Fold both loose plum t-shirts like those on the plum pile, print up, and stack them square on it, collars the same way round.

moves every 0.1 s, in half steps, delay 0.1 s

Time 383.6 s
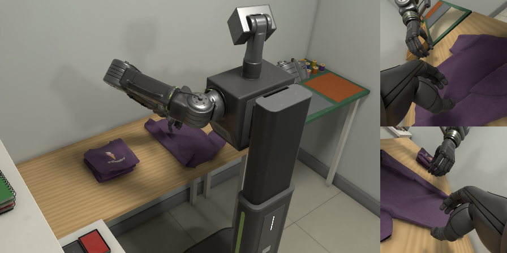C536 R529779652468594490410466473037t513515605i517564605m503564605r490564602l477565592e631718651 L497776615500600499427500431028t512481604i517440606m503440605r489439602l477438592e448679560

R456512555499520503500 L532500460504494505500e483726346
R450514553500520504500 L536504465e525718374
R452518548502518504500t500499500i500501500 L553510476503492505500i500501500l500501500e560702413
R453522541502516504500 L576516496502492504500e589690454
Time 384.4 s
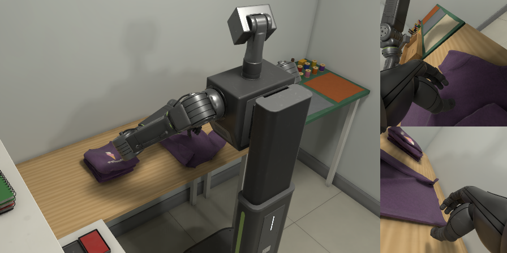C536 R515785667463593495408463489038t512514605i517565605m503564605r490565602l477566592e618725653 L518779611500600500429500430027t513481604i517441605m503440605r489440602l477439592e458739535

R473520518502514504500 L598530546502496499500e607572546
R481516511 L585528541e587550542
R486514507 L570528535e570534539
R490512503500504500500 L560528531
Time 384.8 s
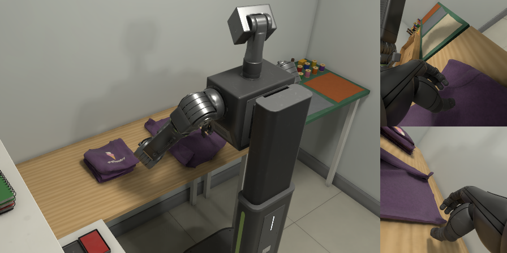C536 R511788671461592498408461495038t512514605i517565605m503564605r490565602l477566592e613728652 L534784618501600500431500428026t513480604i517441605m503441605r489441602l477439592e475752542

R491510500500504500500 L552528528
R492508497 L544528525e552518524
R493506495 L536526523e555520513
L523518515e544516508
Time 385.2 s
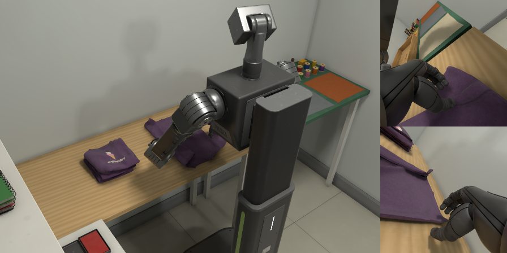C536 R509790671461592498408461497038t512514605i517565605m503564605r490565602l477566592e611730651 L542789623501600500431500428026t513480604i517441605m503441605r489441602l477439592e483755547

Le526510503
hold
L502500499
hold
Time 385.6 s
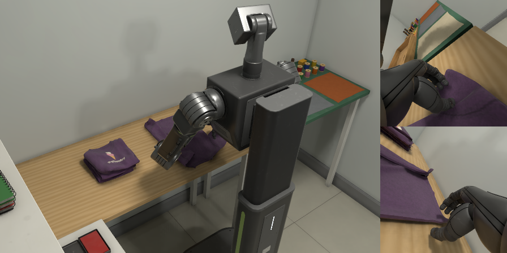C536 R509791671461592499408461497038t512514605i517565605m503564605r490565602l477566592e611730651 L545791626501600500431501428026t513480604i517441605m503441605r489441602l477439592e489757547

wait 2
L499500498
L499504498
L497508499499500503500
L497512499
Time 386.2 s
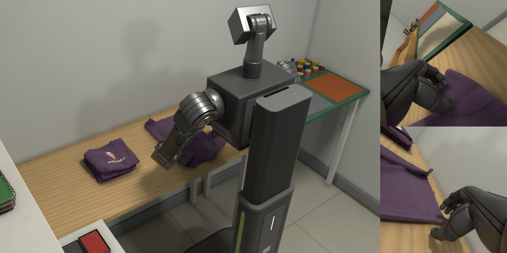C536 R509791671461592499408461497038t512514605i517565605m503564605r490565602l477566592e611730651 L545792626501600501431501428026t513480604i517441605m503441605r489441602l477439592e489758547

L500514500
L500514500
L501512497
L499510498
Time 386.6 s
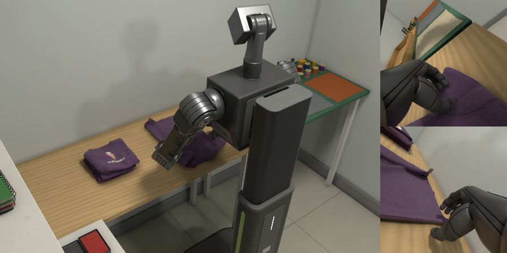C536 R509791671461592499408461497038t512514605i517565605m503564605r490565602l477566592e611730651 L545794626500600500431500428026t513480604i517441605m503441605r489441602l477439592e489758548

L498508496
L499506498
L501504497
L501504497
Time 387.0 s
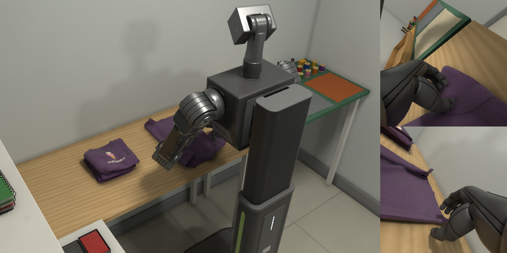C536 R509791671461592499408461497038t512514605i517565605m503564605r490565602l477566592e611730651 L545795626499600500431500428026t513480604i517441605m503441605r489441602l477439592e490758547

L501504497
L499504498
L499498498
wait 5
Lt500498500i500501500m500502500r500502500l500502500
L498502496t500494499i500504499m500501500r500506500l500507500
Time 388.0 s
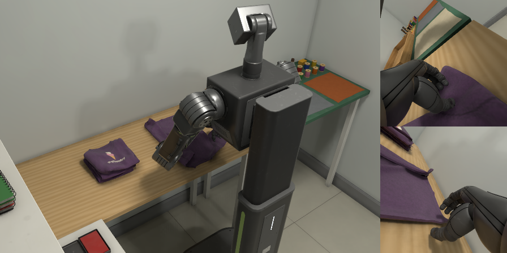C536 R509791671461592499408461497038t512514605i517565605m503564605r490565602l477566592e611730651 L545796626499600500431500428026t513480604i517442605m503442605r489441602l477439592e490758547

L497502495t501486497i500508498m500503499
Lt502479494i500512497m500505499r500505500
L496502493t502483494r500503500l500503500
Lt501489496i500507498m500505499r500503500l500503500
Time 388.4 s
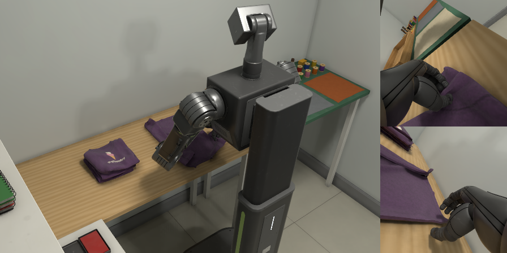C536 R509791671461592499408461497038t512514605i517565605m503564605r490565602l477566592e611730651 L545796626499600500431500428009t513469602i517449604m503445604r489447602l477445592e490758547

L496502493t501493497i500506498m500504499r500504500l500504500
Lm500504499
L495502494t501493497i499507498
Lr500502500l500502500
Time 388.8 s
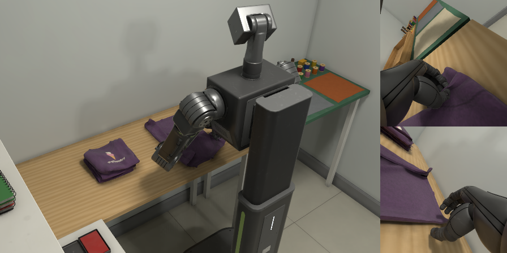C536 R509791671461592499408461497038t512514605i517565605m503564605r490565602l477566592e611730651 L544796625500600500431500428000t514463600i518451603m503450603r489451602l477449592e489758546

L495502494t501492497i499508498m500502500
L495504494r500502500l500502500
L495504494
L495504494t501491496i500509497m500502499r500502500l500502500
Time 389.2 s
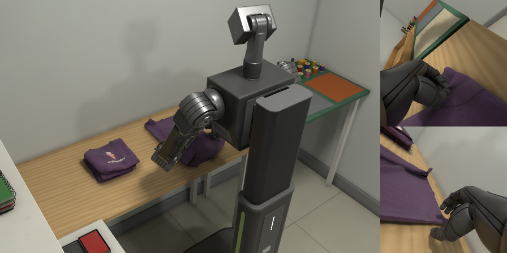C536 R509791671461592499408461497038t512514605i517565605m503564605r490565602l477566592e611730651 L544796625500600500431500428000t514463601i517451604m503451603r489453602l477451592e489758546

L495504494
hold
Lt501490496m501502500
hold
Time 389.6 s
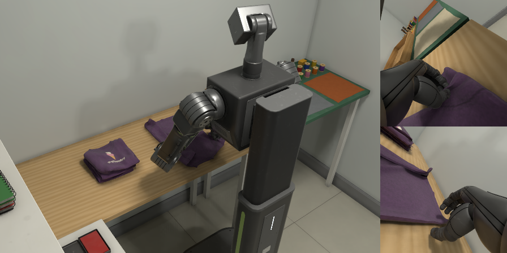C536 R509791671461592499408461497038t512514605i517565605m503564605r490565602l477566592e611730651 L543796624500600500431500428000t514463601i517451604m503452603r489454602l477453592e488758545

hold
Li499510497m500503499r500501500l500501500
L498502496t501490496
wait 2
Lt501489495i500511496r500501500
Lm500503499
L496492497498502501500
L496480495
L492468493499504498500l500501500
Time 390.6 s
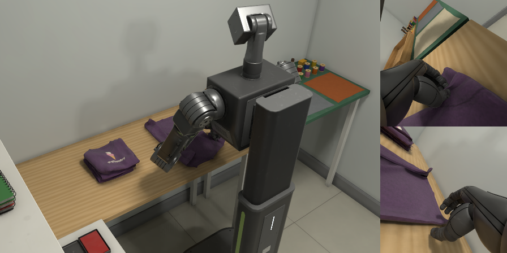C536 R509791671461592499408461497038t512514605i517565605m503564605r490565602l477566592e611730651 L543796624500600500431500428000t514463601i517451605m503453604r489456602l477454592e488758545

L489460492499504498500t501488495
L485456487501506497500
L480454485501506497500
L473454482501506497500i500512496m500503499r500501500
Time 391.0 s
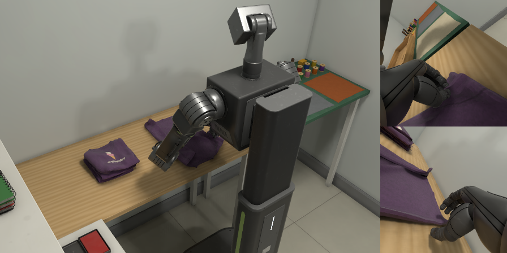C536 R509791671461592499408461497038t512514605i517565605m503564605r490565602l477566592e611730651 L542790623500600500429500429000t514463602i517451605m503453604r489456602l477455592e486757545

L471454481502506499500
L467456478504508498500
L467458478503508496500t501488495m500503499l500501500
L467462478503508496500e460482486
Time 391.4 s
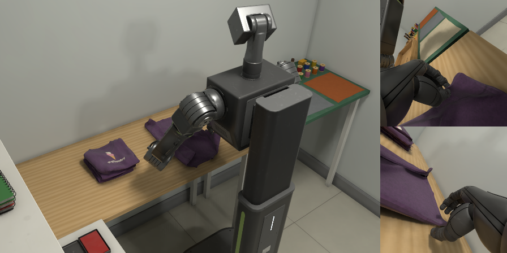C536 R509791671461592499408461497038t512514605i517565605m503564605r490565602l477566592e611730651 L538784621501600501427501432000t514462602i518451605m503454604r489457602l477455592e481755544

L467466478503508496500r500501500
L468470480505508496500t501487494i498513495m501503499l500501500
L471472481505508496500
L480480485
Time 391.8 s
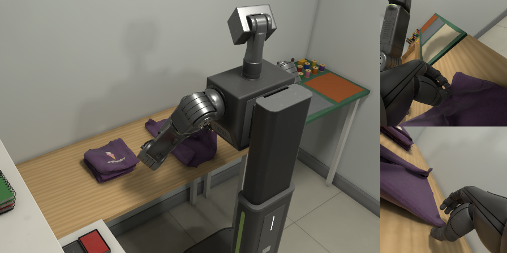C536 R509791671461592499408461497038t512514605i517565605m503564605r490565602l477566592e611730651 L532778618503600503424504435000t514462602i518451606m503454604r489458602l477456592e476753541

hold
hold
hold
hold
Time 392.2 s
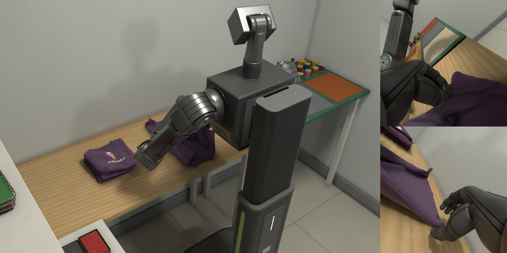C536 R509791671461592499408461497038t512514605i517565605m503564605r490565602l477566592e611730651 L530775616505600504423506437000t513462602i517451606m504455604r489458602l477456592e473752539

hold
hold
L499500498
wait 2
R504500489500496500500m500501500r500501500l500501500 L499500498
R508502480500490500500t500499500i500501500l500502500
R512506474500486500500
R510506471500482500500t500498500i500502500m500502500r500501500
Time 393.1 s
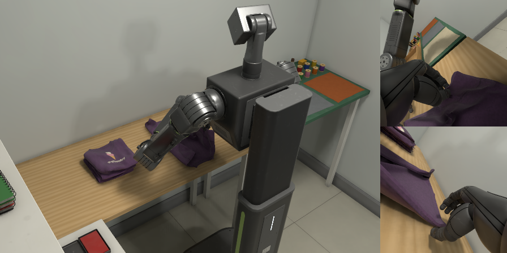C536 R509791669461592497408461495039t512514605i517565605m503565605r490565602l477567592e611730651 L529776616505600504422506437000t513462602i517451606m504455604r489458602l477456592e473752539

R507506470500480500500i500501500m500501500r500501500
R502506468500480500500t500498500i500502500m500502500r500502500l500501500
R496504469501480502500i500501500
R490504467501482502500t500498500i500502500m500502500r500502500l500502500
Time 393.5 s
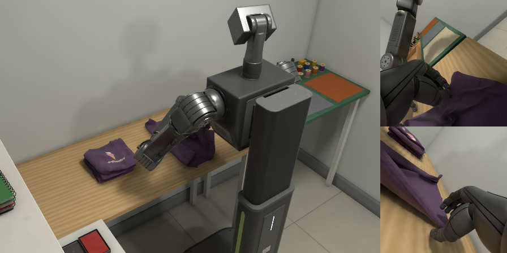C536 R510792665461592494409461486042t512512605i518567605m503567605r490567602l477568592e612732649 L529776616505600504422506437000t513462602i517451606m504455604r489458602l477456592e473752539

R483502466500484504500
R478500464500486504500r500502500l500502500
R478500468498488505500i500501500m500501500r500501500
R478500477497490504500
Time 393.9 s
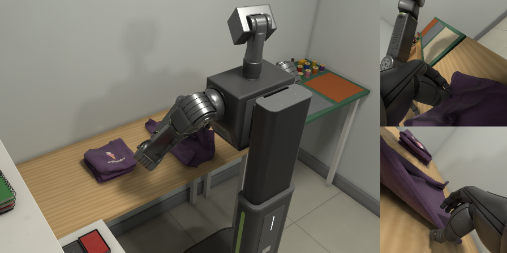C536 R508793660460591490412459477045t512511605i518568605m503568605r490569602l477571592e610735648 L529776616505600504422506437000t513462602i517451606m504455604r489458602l477456592e473752539

R474500493499492503500
R470498503i500499500m500499500r500499500l500499500
R470500512500496500500
R473500518500496500500t500501500r500498500
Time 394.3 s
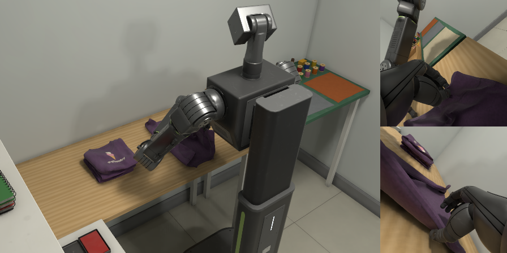C536 R504793658460591488413458474045t513511605i518568605m503569605r490569602l477571592e606736647 L530776616505600504422506437000t513462602i517451606m504455604r489458602l477456592e473752539

R478500524r500499500l500499500
R484498526r500499500
R490498529501498502500i500499500m500499500
R494498525t499500500
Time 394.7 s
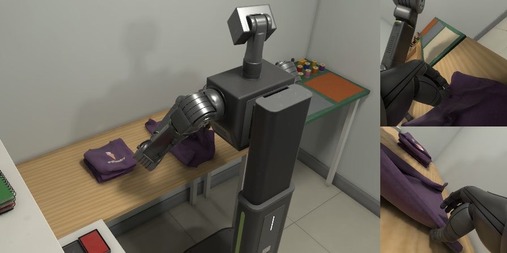C536 R500793662460591487414458473043t513512605i518568605m503568605r490567602l477569592e600737647 L529776616505600504422506437000t513462602i517451606m504455604r489458602l477456592e473752539

R498498519
L501500497
hold
hold
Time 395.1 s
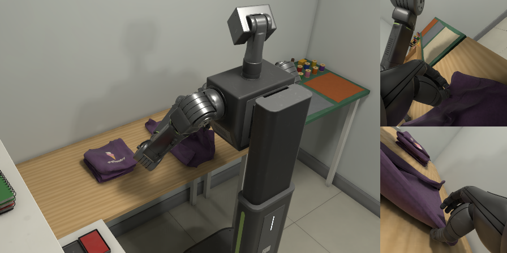C536 R500793665459590487414457472042t513512605i518567605m503567605r490567602l477569592e597737647 L529776616505600504422506437000t513462602i517451606m504455604r489458602l477456592e473752539

hold
R500500500501498497500t500502500i500499500m500499500r500495500l500496500
R501500502502498495500t500508499i500496500m500498499r500494500l500494500
R503502501503498492500t501514498i500493499m500496499e489486510
R504502503503498492500t501514497i500492499m500495499r500496500l500496499
R505502502504498494500t500499500i500499500m500499500r500498500l500500499
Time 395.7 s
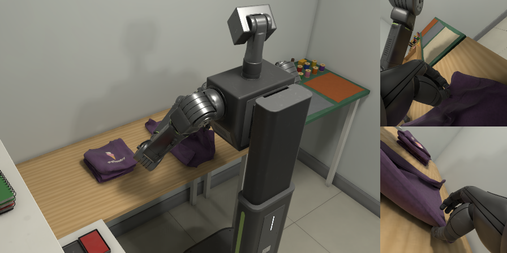C536 R500793666461591487413459471033t513519604i517563605m503565605r490562602l477564592e596736648 L529776616505600504422506437000t513462602i517451606m504455604r489458602l477456592e473752539

R504500500504498494500t499498502i500497501m500496501r500496500l500496500
R504500500504496494500t499496502m500496501
Rt500501501i500496500r500495500l500494500
R503500501502498495500t500503500i500496500m500495500r500497500
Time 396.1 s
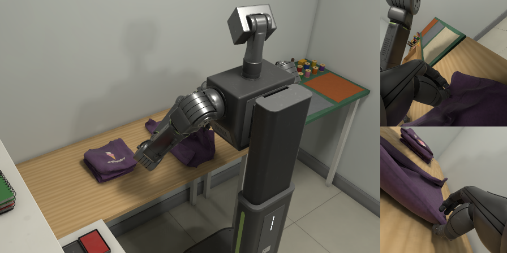C536 R500794666464593488412463470027t513521604i517560605m503562605r490559602l477562592e596734649 L529776616505600504422506437000t513462602i517451606m504455604r489458602l477456592e473751539

R503500501502498495500t500504499i500497499m500499499r500495500l500495500
R503500501502498495500t501511497i500494499m500497499
R504500500504498494500t500504500i500496500m500495500r500496500l500496500
R504500500503498492500m500496501r500497500
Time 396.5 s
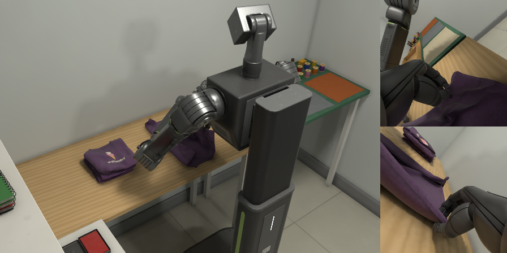C536 R501794667468594488412466468018t513525604i517554605m503557605r490553602l476555592e595733649 L529776616505600504422506437000t513462602i517451606m504455604r489458602l477456592e473751539

Rt499499502i500497501m500496501r500496500l500496500
R503498501502496495500t499502501i500496500m500495500
R503498501502496495500t500501500i500499500m500498500r500496500l501496500
Rt501509497i500495498m500496498r500495500l501495500
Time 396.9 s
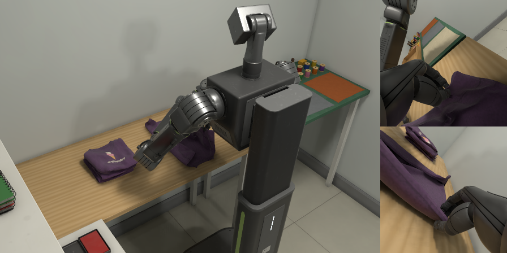C536 R501794667471595489411469467011t513528605i517550606m503552606r490549602l476551592e594732650 L529776616505600504422506437000t513462602i517451606m504455604r489458602l477456592e473751539

Rt500502500i500498500m500498500r500499500l500499500
Rt500507498i500497499m500498499r500497500l500497500
Rt501511496i500495498m500497499
Rt502519492i499490496m500495498r500497500l500497500
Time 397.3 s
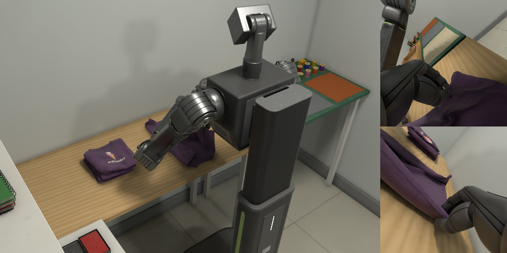C536 R502794668473596489411471465003t513533604i517547605m503548605r490546602l477548592e594732650 L529776616505600504422506437000t513462602i517451606m504455604r489458602l477456592e473751539

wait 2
Rl500499500
Ri500489496m501497499r500499500
hold
Rl500499500
Rm500496498
hold
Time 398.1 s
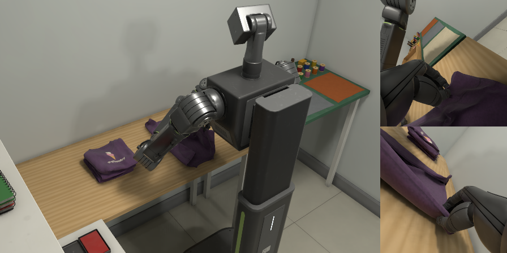C536 R502794668473596489411471465000t513537603i517547605m504546604r490542602l477544592e594732650 L529776616505600504422506437000t513462602i517451606m504455604r489458602l477456592e473751539

hold
R499492498504500494500 L501502497503500496500
R495484498505498488500 L498506496505502493500
R490478498507496483500 L497512495508502489500
R488476497509496482500 L496512493508502489500
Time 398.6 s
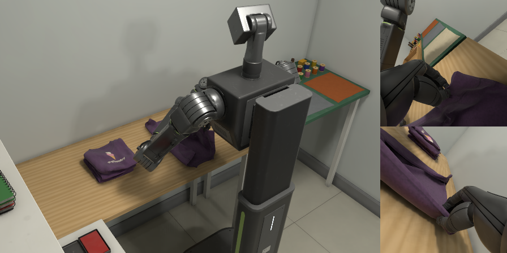C536 R501793668476597491410475464000t513537603i517547605m504546604r490542602l477544592e594731651 L529776616507600505422509438000t513462602i517451606m504455604r489458602l477456592e473752538

R488476497508496480500 L496514491508502489500
R488478497508496480500 L496512491508504489500
R488480497508496480500 L496512491510504488500
R487480495508496480500 L494512492510504488500
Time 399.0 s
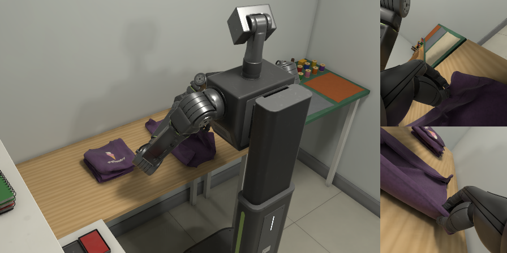C536 R500790668487599494409486461000t513537603i517547605m504546604r490542602l477544592e590726654 L529779615513599509422516439000t513462602i517451606m504455604r489458602l477456592e472752534

R484482494508494480500 L493512490508502489500
R483484493510494480500 L490512489508504489500
R482486491510494480500e455468504 L489512487508504489500
R481486489511496481500 L488512484508504489500
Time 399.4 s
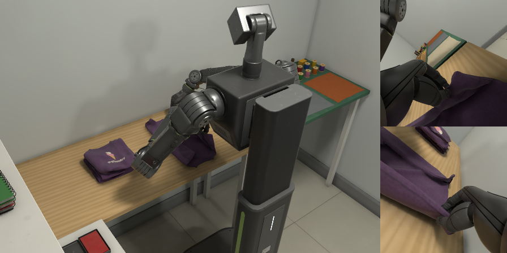C536 R497788667498600499409497458000t513537603i517547605m504546604r490542602l477544592e585721655 L528780614519597514422524442000t513462602i517451606m504455604r489458602l477456592e472752529

R481486489511496481500 L485512483508504489500
R479488488510496480500 L483510484508506489500
R479490488510496480500 L483512484506506490500
R478492486510494480500 L483512484506504490500
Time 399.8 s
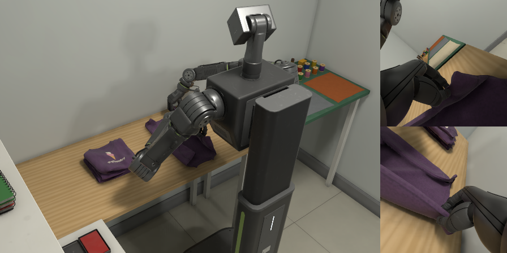C536 R495786666507600503410508457000t513537603i517547605m504546604r490542602l477544592e578717655 L526782612525596517422530445000t513462602i517451606m504455604r489458602l477456592e470752525

R480498485512494479500 L480514483507504492500
R477500485512494479500 L480514483507504492500
R478504482514494478500 L480516483505506493500
R478508482514494478500 L480516483505506493500
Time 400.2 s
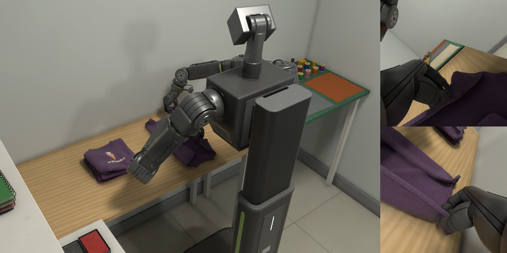C536 R492786664518598509413520455000t513537603i517547605m504546604r490542602l477544592e570714653 L523784610530593519422536448000t513462602i517451606m504455604r489458602l477456592e469751521

R478510482514494478500 L481516485505506493500
R480512483514494478500 L484516486505506493500
R481512485512494479500 L487516486504506494500
R485512487513494480500 L488516488
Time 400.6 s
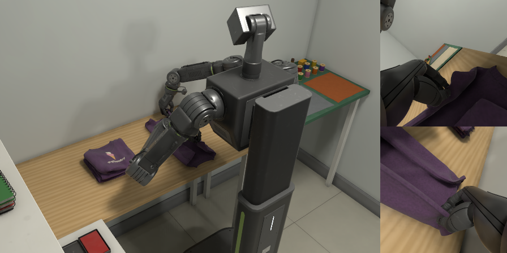C536 R488788662531594517419535454000t513537603i517547605m504546604r490542602l477544592e560713648 L520787607535591521422541452000t513462602i517451606m504455604r489458602l477456592e469750518

R486512489512496483500 L489514487503504496500
R490512489512496483500 L490512489503504496500
R491514491514496482500 L493512490503506496500
R493512490512496483500 L494512492
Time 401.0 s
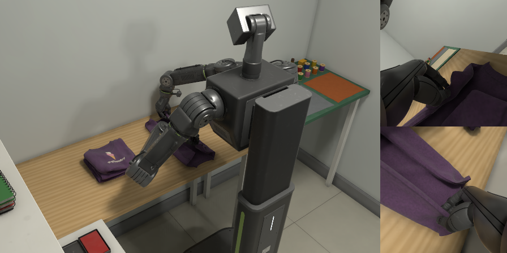C536 R486790661539589523423545454000t513537603i517547605m504546604r490542602l477544592e551714640 L518789606537590522422543454000t513462602i517451606m504455604r489458602l477456592e469750516

R496508493509496487500
Rt502515493
hold
R505498497
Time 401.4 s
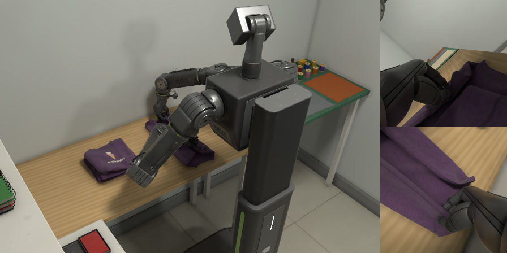C536 R485791660545585528428553455000t513537603i517547605m504546604r490542602l477544592e543715631 L517791605539590522422544456000t513462602i517451606m504455604r489458602l477456592e469750516

hold
hold
hold
hold
hold
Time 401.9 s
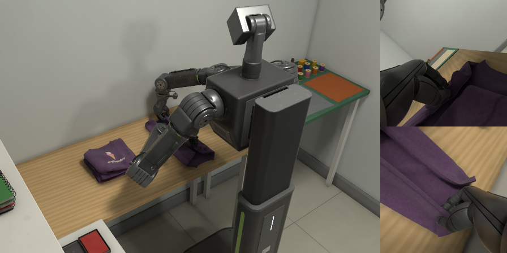C536 R485791660545584529429554455000t513537603i517547605m504546604r490542602l477544592e543715630 L517791605538590521422544456000t513462602i517451606m504455604r489458602l477456592e469750516

hold
L504498500
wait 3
R507498501 L504500500
R511498504 L505500502
R513498505 L508500503
R513498505
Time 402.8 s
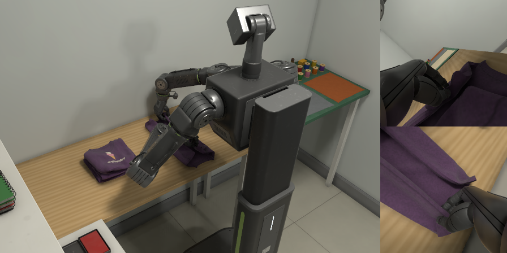C536 R485792660545584529429554455000t513537603i517547605m504546604r490542602l477544592e543715631 L517791605538590522422544456000t513462602i517451606m504455604r489458602l477456592e469750516

R510498502498500505500t502510496i500492497m500499499r500502500l500502500 L504498500497500504500t501492497i500510496m500501499r500498500l500498500
R504498500495502509500t501500500i500498499m500502501r500505500l500505500 L499498498495500507500t500502501i501504499m500498501r500494500l500496500
R501498497493502512500t500490501i500505500m500507501r500510500l500508500 L496496497494500510500t499511502i501497499m500493501r500493500l499490500e485486510
R500498496493502512500t500491502i500503500m500504501r500507500l500506500 L496496497493500512500t499510502i501498499m500495501r500493500l500493500
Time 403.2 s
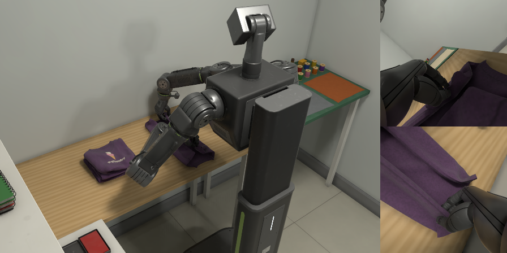C536 R486792661544585528428552455000t513537603i518548605m503546604r490544602l477545592e546715635 L518791605537590521421543456000t514463602i517451606m504454604r489456602l477455592e469750517

R499496494493500512500t500486501i500508500m500507500r500508500l500507500 L496494497493500512500t499514502i500493500m500492501r500492500l499491500
R499496494493500512500t500494501i500503500m500503500r500503500 L498494496493500512500t500506501i500497500m500497500r500495500l500496500
R497496495493500512500t500494500i500505500m500506500r500506500l500507500 L498494496493500512500t500506501i500495501m500495500r500493500l500494500
R500498496490500512500t500498500i500502500m500503500r500503500l500504500 L496494497494500514500t500501500i500498500m500498500r500497500l500497500
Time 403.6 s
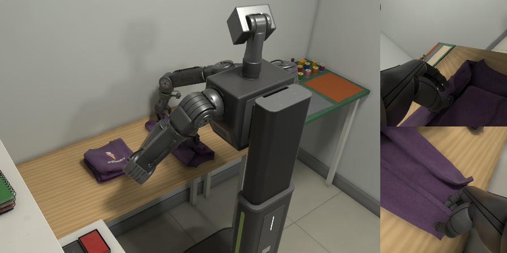C536 R485792660538589524424545453016t513524604i518554605m503553605r490553602l477554592e549715638 L517790605531593517419536454017t513476605i518446605m504446606r489447602l476445592e467748518

R498498496490500512500t500496500i500504500m500505500r500505500l500506500 L496494497494502514500t500504500i500495500m500496500r500495500l500495500
R498496496493500512500t500498500m500502500l500503500 L496494495493502512500t500501500i500499500m500499500r500499500l500498500
R498496496493500512500t500496500i500505500m500504500r500505500l500505500 L498494496493500512500t500505500i500495500m500495500r500495500l500495500
R500496496493500512500i500503500r500502500l500502500 L498494496493500512500t500502500i500498500m500498500r500498500l500498500
